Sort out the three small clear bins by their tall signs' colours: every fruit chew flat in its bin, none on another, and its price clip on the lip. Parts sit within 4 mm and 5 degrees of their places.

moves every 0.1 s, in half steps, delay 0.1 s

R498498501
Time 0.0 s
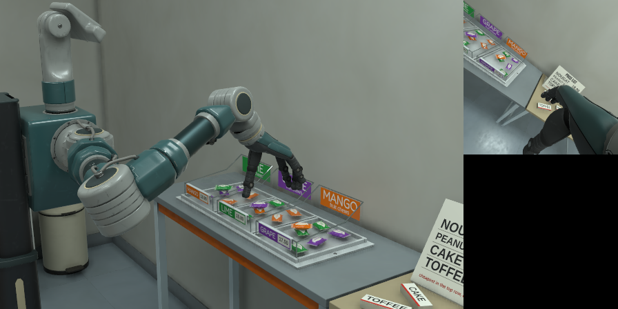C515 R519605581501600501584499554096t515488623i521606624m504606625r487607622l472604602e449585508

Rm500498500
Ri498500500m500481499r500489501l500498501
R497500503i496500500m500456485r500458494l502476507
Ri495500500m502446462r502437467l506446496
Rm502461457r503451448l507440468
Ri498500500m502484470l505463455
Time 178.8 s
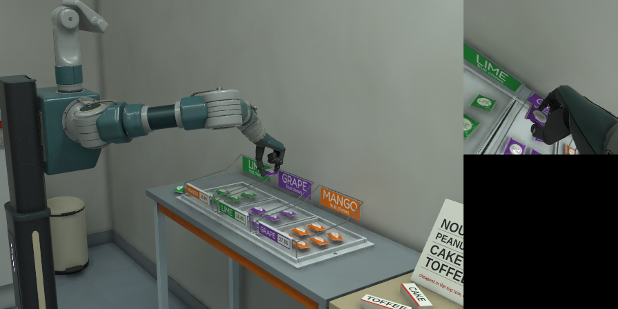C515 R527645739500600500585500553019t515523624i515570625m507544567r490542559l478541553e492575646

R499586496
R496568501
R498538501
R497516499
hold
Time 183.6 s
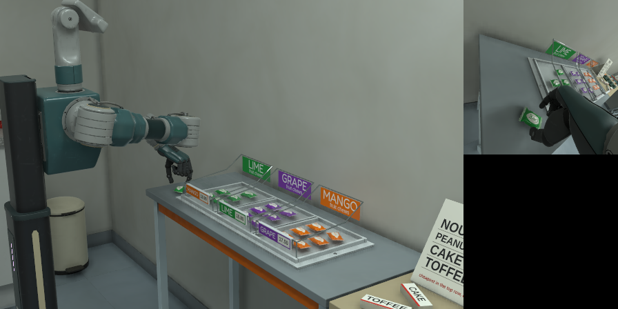C515 R449667792500600500598500478027t515518624i515576625m507544574r490540566l479539560e461607724

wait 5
R499500498
hold
hold
hold
R499508498
R499516498502498499500
R499524498
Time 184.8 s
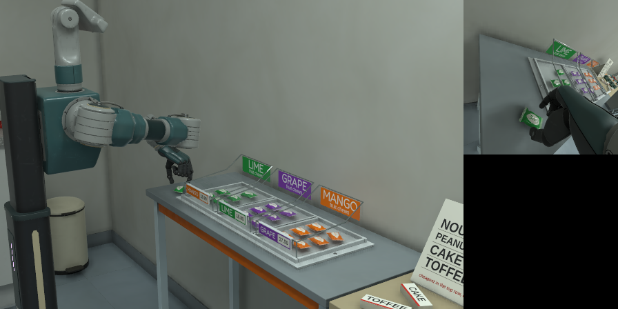C515 R450667792501600500598499478027t515518624i515576625m507544574r490540566l479539560e461608724

R497528499t500503500i500497500
R497526499t500505500i500495500e494524496
R497518499t500505500i500495500
R499510498t500504500i500495500
Rt500504500i500495500
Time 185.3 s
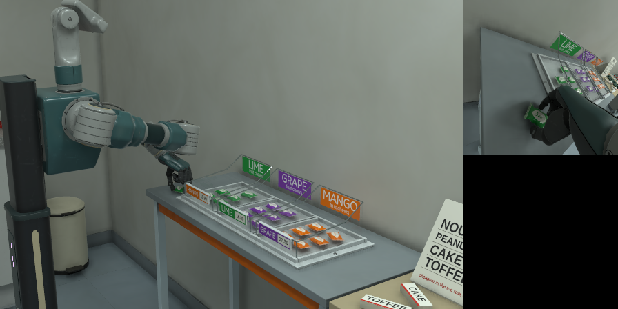C515 R450674792501600501598499479022t515521624i515573625m507544574r490540566l479539560e460612723

Rt500505500
Rt500504499i501495499m500500499r500500499l500500499
Rt500506499i501493499m500500497r500500497l500500497
Rt500507499i501492499
R497502499m500500497r500500497l501500497
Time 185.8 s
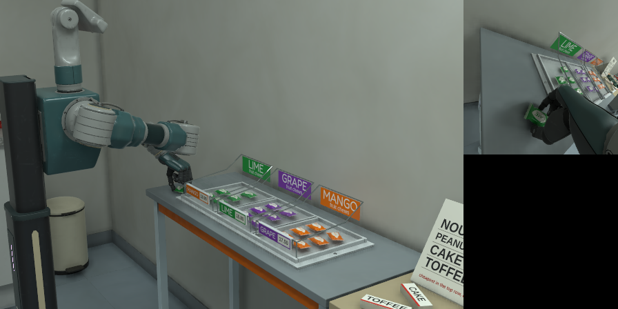C515 R450674792501600501598499479019t515523624i515570625m507544572r490540564l478539558e460612723

R497490499m500500497r500500497
R499474498500498500500t501507499m500500497l500501498
R513442495500492500500
R533416491500484500500m500500498r499501498l500501499
R564400484500470500500e565432456
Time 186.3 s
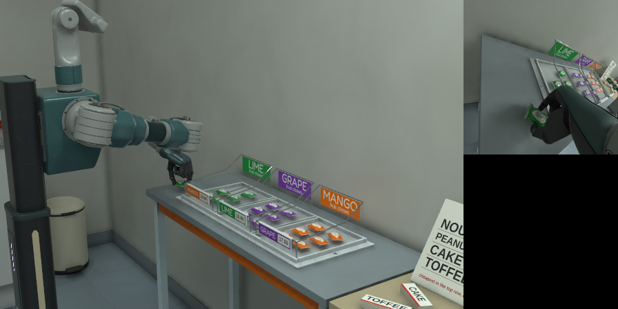C515 R452665792501600501599499483019t515523625i515570626m507544568r491540561l479540555e462609722

R590398479500460500500e577426435
R610410476500450500500e580428414
R618430473500446500500
R622458472500444500500
R615484472500446500500
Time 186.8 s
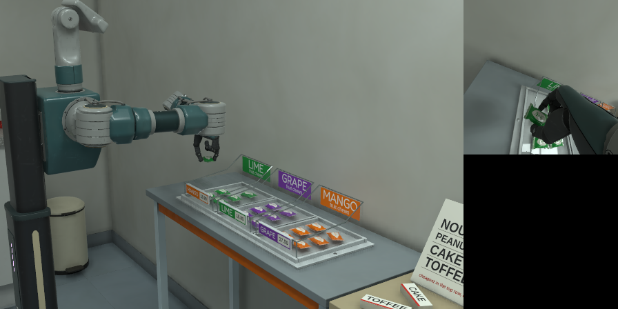C515 R478643786500600501597499524019t515523625i515570626m507544567r490541559l478541554e481592704

R600514477500454500500
R577540483500464500500
R545570490499476498500e508528469
R520586495
R504582499500496500500
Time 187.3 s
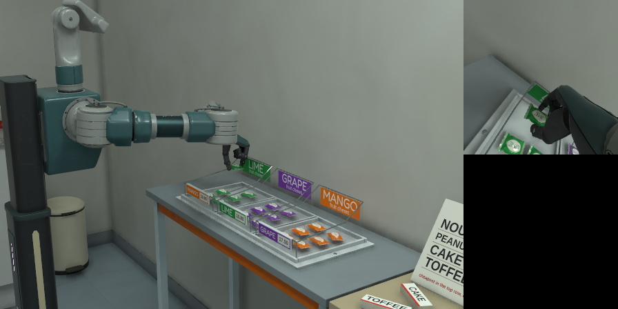C515 R499653781500600500584500555019t515523625i515570626m507544567r490541559l478541554e489594685

R497566499
R496540499
R496518499
R498504501
R498500501
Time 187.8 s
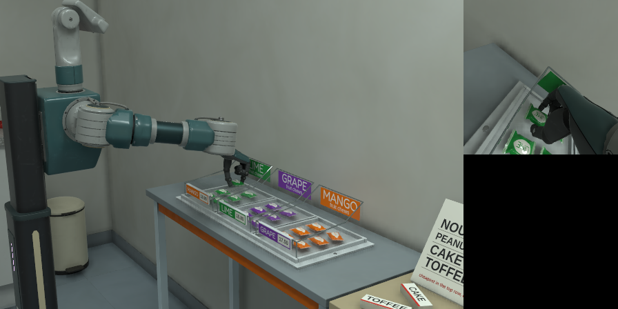C515 R500665781500600500583500555019t515523625i515570626m507544567r490541559l478541554e489602685

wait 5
R496498501
hold
hold
hold
R501506502
R501514504
R501522504499498498500
